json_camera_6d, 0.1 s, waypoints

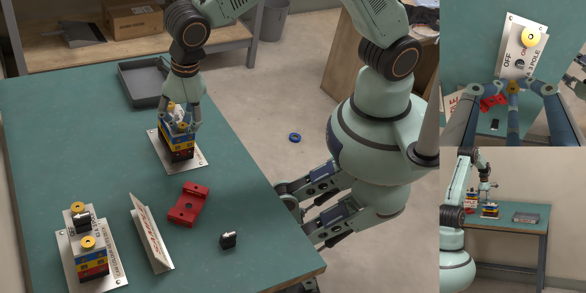R -84 -50 1056, -8 73 68, 98 -7 19, 19, tips 0 -18 147, 16 9 146, -14 9 145. Camera 796, 9 -73 -68
{"arm": {"position": [-0.084, -0.050, 1.056], "rotation": [-0.187, -0.681, 0.708, 0.979, -0.070, 0.192], "gripper": 0.019, "thumb": [0.000, -0.018, 0.147], "index": [0.016, 0.009, 0.146], "middle": [-0.014, 0.009, 0.145]}}

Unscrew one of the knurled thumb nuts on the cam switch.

{"arm": {"position": [-0.084, -0.049, 1.056], "rotation": [-0.175, -0.683, 0.709, 0.981, -0.062, 0.183], "gripper": 0.030, "thumb": [0.000, -0.024, 0.147], "index": [0.020, 0.011, 0.147], "middle": [-0.019, 0.012, 0.146]}}
